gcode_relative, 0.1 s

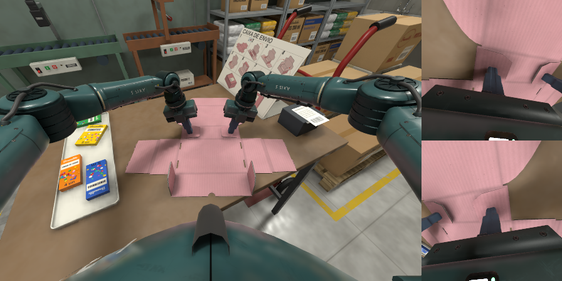R 586 -82 20, 0 24 -97, 2 -97 -24, 0. L 585 85 20, 1 -24 -97, 1 -97 24, 0. Base. Head 0 46. Camera 108 0 450, 70 0 -72, 0 -100 0

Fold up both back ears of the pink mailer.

T1 G91 G1 X0.0 Y-2.0 Z8.0
T2 G91 G1 X0.0 Y2.9 Z8.1 A0.6 B-0.2 C0.1 S0.4
